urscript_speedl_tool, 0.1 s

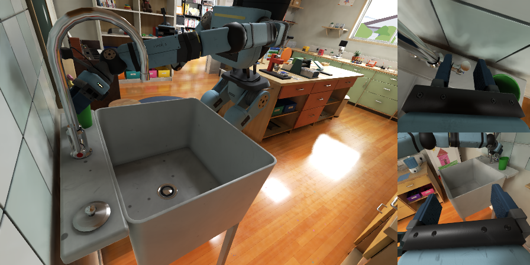R -166 110 1156, 18 7 -98, -98 0 -18, 94. L -327 254 474, -50 60 -62, -71 14 69, 43. Camera 682, 7 54 84, 99 -12 0

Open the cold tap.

speedl(in_tool([0.000, 0.000, -0.001, 0.00, 0.00, 0.00]), a=5) # right
rq_move(0) # right
speedl(in_tool([0.004, 0.005, 0.036, 0.03, 0.08, -0.03]), a=5) # left
rq_move(139) # left
